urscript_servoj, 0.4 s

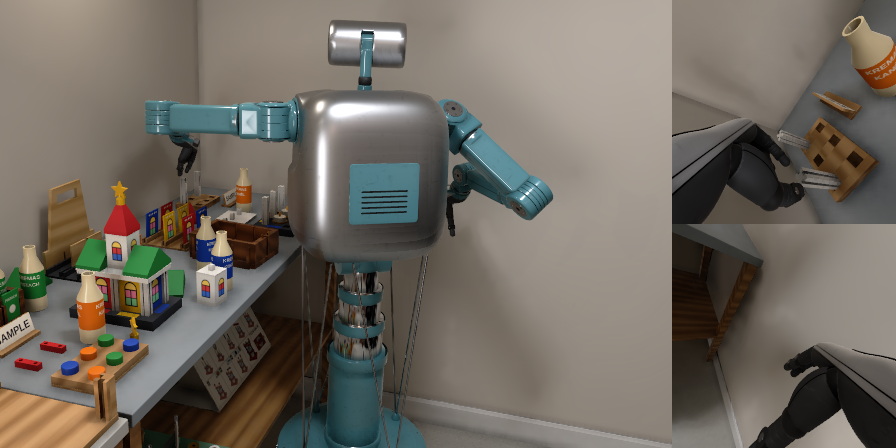R joints -44 34 24 144 31 -64 16, 249 -350 0, -9 0 -100, 100 0 -9, 96, tips 15 -12 123, 21 106 124, 4 106 125. L joints 93 70 -95 84 87 -41 -20, 571 455 129, 13 22 -97, -87 50 0, 16, tips 15 -25 124, 16 -68 125, 6 -43 74. Torso joints 319. Base. Camera -1628 511 664, 92 -24 -31, -24 -97 4
servoj([-0.7765, 0.5880, 0.4121, 2.5076, 0.5393, -1.1153, 0.2818]) # right
rq_move(0) # right
set_thumb([0.015, -0.012, 0.123]) # right
set_index([0.021, 0.106, 0.124]) # right
set_middle([0.004, 0.106, 0.125]) # right
servoj([1.6181, 1.2292, -1.6664, 1.4719, 1.5135, -0.7179, -0.3422]) # left
rq_move(213) # left
set_thumb([0.015, -0.025, 0.124]) # left
set_index([0.016, -0.068, 0.125]) # left
set_middle([0.006, -0.043, 0.074]) # left
set_torso([0.319])
set_base([0.000, 0.000, 0.0000])

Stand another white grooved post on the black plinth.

servoj([1.5696, 1.2168, -1.6711, 1.4495, 1.5218, -0.6656, -0.3687]) # left
rq_move(212) # left
set_index([0.016, -0.067, 0.125]) # left
